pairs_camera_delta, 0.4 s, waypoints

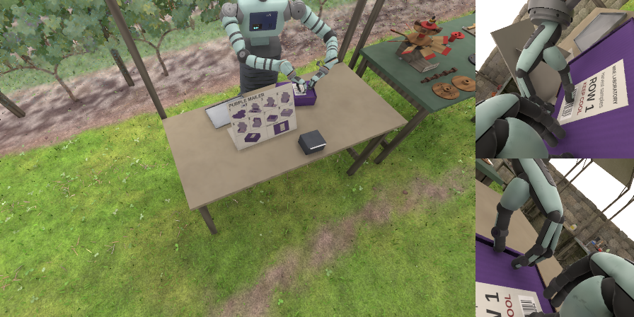R 436 -455 1544, 31 69 66, 68 32 -66, 20, tips 17 21 105, 18 53 105, 3 54 105. L 503 -484 1564, -14 66 74, 72 -45 54, 17, tips 12 -26 103, 18 -55 105, 4 -55 105. Base. Camera 1964, -3 -53 -85

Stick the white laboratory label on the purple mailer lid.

R: position x=+1 y=+18 z=-5 rotation rx=-0.5 ry=+0.1 rz=+0.0 grip=-1 thumb thumb_x=-12 thumb_y=+1 thumb_z=+0 index index_x=+0 index_y=+0 index_z=+0 middle middle_x=+0 middle_y=+1 middle_z=+0 | L: position x=-1 y=+4 z=+6 rotation rx=+0.3 ry=-0.3 rz=+0.1 grip=+11 thumb thumb_x=+3 thumb_y=+11 thumb_z=+3 index index_x=+0 index_y=+0 index_z=+0 | base forward=+0 left=+0 turn_left=+0.0
